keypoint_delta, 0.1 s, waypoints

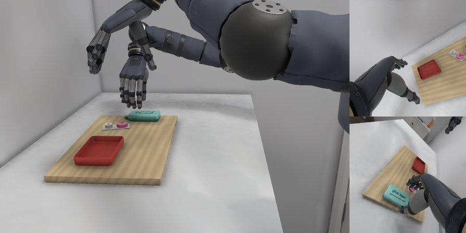R -115 290 974, 0 100 0, -13 0 -99, 66, tips 15 6 125, 21 87 126, 4 88 125, -12 88 122, -28 90 109. L -111 127 686, 0 100 0, 100 0 1, 96, tips 15 12 123, 21 -106 124, 4 -106 125, -13 -107 122, -28 -104 102. Base. Camera 372, -1 34 94, 100 3 0

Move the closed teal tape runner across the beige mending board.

R499525502502501504499501495t500500500i500500500m500500500r500500500l500500500 L500500500 B500500500
